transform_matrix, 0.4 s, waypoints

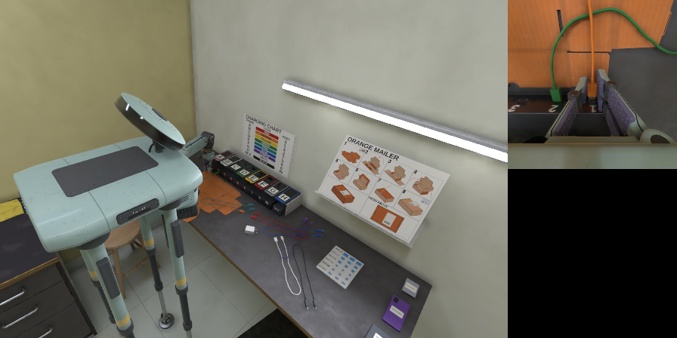R 710 467 793, 0 -1 -100, 0 100 -1, 15. Base. Camera -204 -777 1808, 63 56 -55, 70 -71 8
matrix: -1.000 0.002 -0.001 0.710 0.002 1.000 -0.006 0.467 0.001 -0.006 -1.000 0.793; gripper: 0.015
base: 0.000 0.000 0.000

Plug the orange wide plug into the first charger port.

matrix: -1.000 0.002 0.000 0.720 0.002 1.000 -0.004 0.468 -0.001 -0.004 -1.000 0.794; gripper: 0.000
base: 0.000 0.000 0.001
